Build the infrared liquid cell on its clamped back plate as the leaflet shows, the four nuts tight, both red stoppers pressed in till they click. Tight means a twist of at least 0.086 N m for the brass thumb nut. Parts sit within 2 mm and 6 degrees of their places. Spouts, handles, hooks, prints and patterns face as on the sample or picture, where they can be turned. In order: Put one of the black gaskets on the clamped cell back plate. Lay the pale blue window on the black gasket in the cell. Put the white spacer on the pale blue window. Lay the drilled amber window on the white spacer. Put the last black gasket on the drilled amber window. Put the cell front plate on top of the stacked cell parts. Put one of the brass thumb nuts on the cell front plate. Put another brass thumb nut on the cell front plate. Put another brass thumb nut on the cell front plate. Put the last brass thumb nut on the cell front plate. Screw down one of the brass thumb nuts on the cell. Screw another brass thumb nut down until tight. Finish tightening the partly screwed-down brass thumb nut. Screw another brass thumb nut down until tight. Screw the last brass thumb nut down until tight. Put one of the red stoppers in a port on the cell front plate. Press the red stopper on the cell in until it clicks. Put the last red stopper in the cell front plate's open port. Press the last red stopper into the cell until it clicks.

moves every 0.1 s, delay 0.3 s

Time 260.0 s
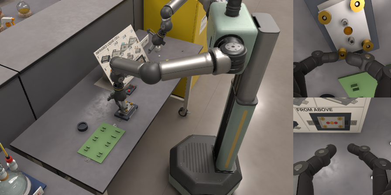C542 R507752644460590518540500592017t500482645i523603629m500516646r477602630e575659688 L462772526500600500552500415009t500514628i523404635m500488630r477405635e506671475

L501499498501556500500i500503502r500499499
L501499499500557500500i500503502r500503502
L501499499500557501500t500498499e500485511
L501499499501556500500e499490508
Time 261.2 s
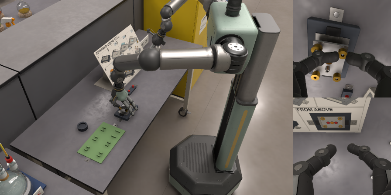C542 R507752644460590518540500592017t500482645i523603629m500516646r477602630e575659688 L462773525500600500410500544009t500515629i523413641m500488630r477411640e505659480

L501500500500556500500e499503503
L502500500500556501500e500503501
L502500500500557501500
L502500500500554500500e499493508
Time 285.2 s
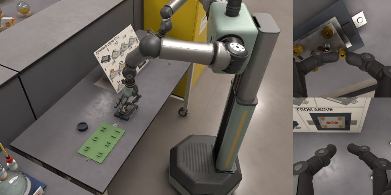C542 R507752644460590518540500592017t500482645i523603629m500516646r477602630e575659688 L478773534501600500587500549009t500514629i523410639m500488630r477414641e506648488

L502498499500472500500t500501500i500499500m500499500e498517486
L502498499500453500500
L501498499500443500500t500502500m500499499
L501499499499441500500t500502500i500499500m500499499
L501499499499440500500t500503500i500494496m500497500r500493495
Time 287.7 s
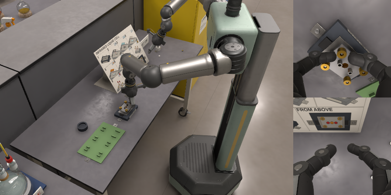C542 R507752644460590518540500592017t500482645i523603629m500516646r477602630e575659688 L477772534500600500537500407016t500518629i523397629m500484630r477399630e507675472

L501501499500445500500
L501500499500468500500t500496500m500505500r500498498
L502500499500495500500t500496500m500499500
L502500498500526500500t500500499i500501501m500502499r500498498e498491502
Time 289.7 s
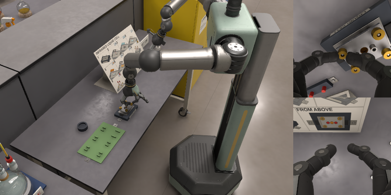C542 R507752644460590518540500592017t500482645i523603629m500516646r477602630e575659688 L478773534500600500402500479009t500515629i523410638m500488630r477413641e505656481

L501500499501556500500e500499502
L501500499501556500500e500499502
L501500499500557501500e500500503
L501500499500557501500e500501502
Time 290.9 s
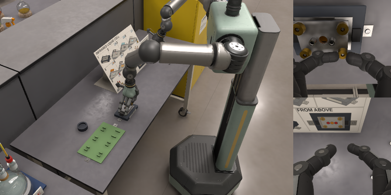C542 R507752644460590518540500592017t500482645i523603629m500516646r477602630e575658688 L478773534500600500561500579009t500515629i523412640m500488630r477413640e505651485

hold
L501499499500500500500
hold
hold
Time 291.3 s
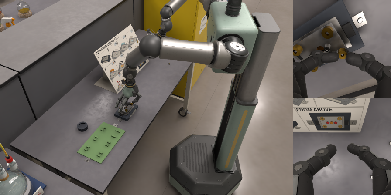C542 R507752644460590518540500592017t500482645i523603629m500516646r477602630e575658688 L478773534500600500587500549009t500514629i523413641m500488630r477413641e506648487

hold
hold
L501499499500498500500t500499499m500502499
L502499499500492500500t500499500m500501500e499508493
L502498499500472500500t500501500m500499500
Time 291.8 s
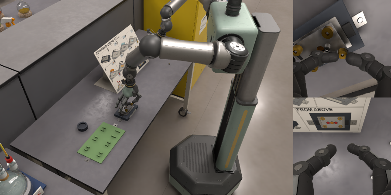C542 R507752644460590518540500592017t500482645i523603629m500516646r477602630e575658688 L478773534500600500587500549009t500515629i523413641m500488630r477414641e506648488

L502498499500452500500
L501498499500443500500t500502500m500499500
L501499499500442500500t500503500m500498500
L501499499500442500500t500503500i500496497m500497500r500495497
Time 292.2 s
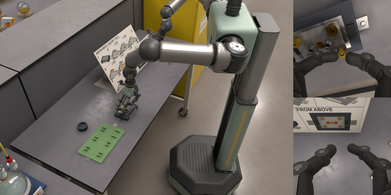C542 R507752644460590518540500592017t500482645i523603629m500516646r477602630e575658688 L478772534500600500570500572010t500514629i523413641m500487631r477414641e505651485

L501500499500441500500i500490493r500490493
L501500499500442499500i500488492r500488491
L501499499500442499500i500490493r500489492
L501499499499441500500i500493494
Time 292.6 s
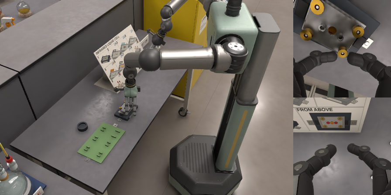C542 R507752644460590518540500592017t500482645i523603629m500516646r477602630e575658688 L478772534500600500489500599015t500517629i523412640m500485631r477412640e505658479

L501500499499442500500r500495496e501511499
L501500499500442500500i500496496
L500499499500441500500i500498498
L501499499500441500500i500495496
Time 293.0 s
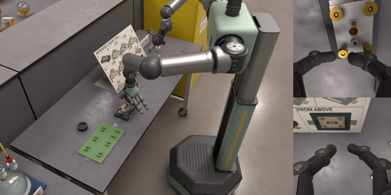C542 R507752644460590518540500592017t500482645i523603629m500516646r477602630e575658688 L478772534500600500417500555016t500518628i523401633m500484631r477399631e506666475

L501499499500442500500i500498498e502512498
L501500499500442499500
L501500499500442499500i500496496
L501499499499442500500i500496496e501507502
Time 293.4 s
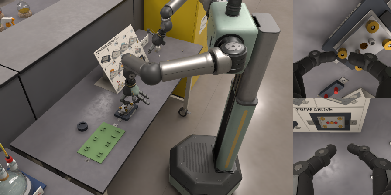C542 R507752644460590518540500592017t500482645i523603629m500516646r477602630e575658688 L478772534500600500405500470017t500518629i523402633m500484631r477398629e507671473

L501499499499442500500i500493494e499498504
L501499500500441500500e499498503
L501499500500442500500i500496496e500499501
L501499499500441500500i500498498e499499503
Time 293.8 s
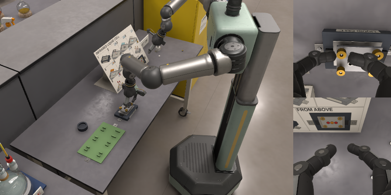C542 R507752644460590518540500592017t500482645i523603629m500516646r477602630e575658688 L478772534500600500462500408017t500518629i523402634m500484631r477398629e508676472

L501499499500442500500e500501501
L501500499500442500500e500501501
L501500499500442500500t500498500m500502500e500501501
L501500499500442500500t500495500m500505500
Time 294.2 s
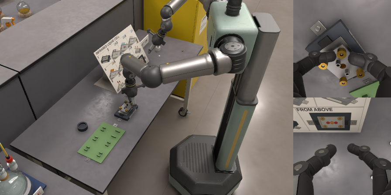C542 R507752644460590518540500592017t500482645i523603629m500516646r477602630e575658688 L478772534500600500547500412017t500518629i523398629m500484631r477398629e508675472

L501501499500446500500
L501501499500468500500m500505500e501506502
L501500498500495500500t500497500m500500499
L502500498500524500500t500501500m500501499
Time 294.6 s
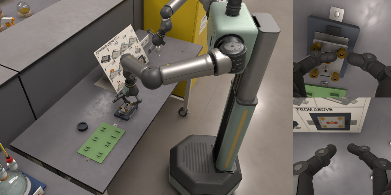C542 R507752644460590518540500592017t500482645i523603629m500516646r477602630e575658688 L477772534500600500599500489011t500515629i523397629m500487631r477398629e508678472

L502500498500545500500t500499499i500504503m500505498r500503503
L501500499500555500500t500500499i500506505r500506505
L502500500501556500500i500506505e496487507
L502500500501557500500i500506505m500505498r500506505
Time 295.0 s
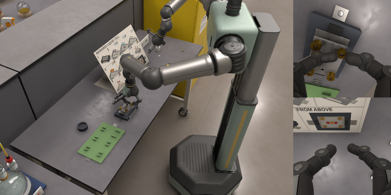C542 R507752644460590518540500592017t500482645i523603629m500516646r477602630e575658688 L477773534500600500593500463010t500514629i523398629m500486630r477398630e508676472

L503500499500556500500i500506505r500506505
L503500499500556500500i500507505r500506504
L502500498501556501500r500503502e497485506
L502500498501557501500i500503502
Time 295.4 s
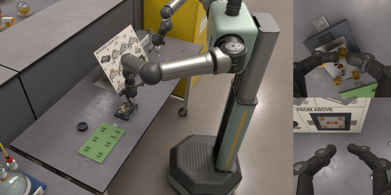C542 R507752644460590518540500592017t500482645i523603629m500516646r477602630e575658688 L477773534500600500544500410009t500515628i523404635m500487631r477404635e507671473

L502500498500556500500i500503502r500502501
L501500498500555500500r500503502
L501500498500555500500e498485511
L501500498500556501500r500503502
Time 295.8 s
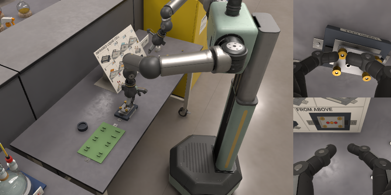C542 R507752644460590518540500592017t500482645i523603629m500516646r477602630e575658688 L478773534500600500462500407009t500515628i523410639m500488630r477408638e506665475

L501500498501553501500r500502501
L500500499501533500500t500498499
hold
hold
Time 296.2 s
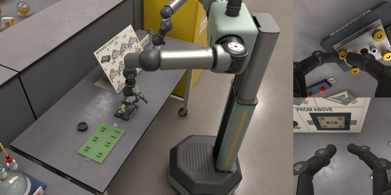C542 R507752644460590518540500592017t500482645i523603629m500516646r477602630e575659688 L478773534500600500406500465009t500515628i523412640m500488630r477412640e505659479

hold
hold
L501499499500502501500t500495497i500500499m500508496
L501499499500505501500t500493496m500512494
L500500499500513500500t500492496i500501500
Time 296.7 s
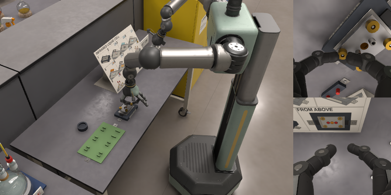C542 R507752644460590518540500592017t500482645i523603629m500516646r477602630e575659688 L478773534500600501401500483009t500515628i523412640m500488630r477413640e505657480

L501500499500521500500m500513493e500501504
L501500499500524500500t500491495i500501501m500514492r500501500
L501500499500524500500t500490494i500501501m500515491r500501501e500501504
L501500499500525500500i500502501m500516491r500502501e499504499
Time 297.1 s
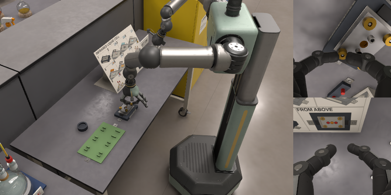C542 R507752644460590518540500592017t500482645i523603629m500516646r477602630e575659688 L478773534500600500400500497009t500514628i523413640m500488630r477413640e505656481

L501500499500524500500
L501500499500524500500t500489494i500503501m500518490r500503501
L501500499500524501500e500501502
L501500499500525501500t500488493i500502502m500519489r500502501e500505499
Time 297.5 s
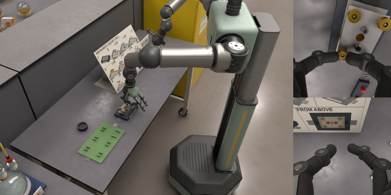C542 R507752644460590518540500592017t500482645i523603629m500516646r477602630e575658688 L478773534500600500406500534009t500514628i523414641m500488630r477414641e505656481

L501500499500523500500t500488492i500502502m500520488r500502501
L501500499500514500500
Lt500487491i500503501m500521486r500503502
hold
